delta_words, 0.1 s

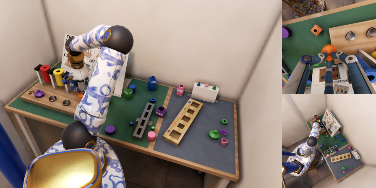R -269 697 814, 0 100 1, -50 -1 86, 10, tips 0 -12 146, 12 7 146, -11 6 146. Base. Camera 838, 3 66 75, 100 -5 0

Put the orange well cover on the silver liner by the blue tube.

R right 0 close 10t500512494i485491491m516492491 B491485553
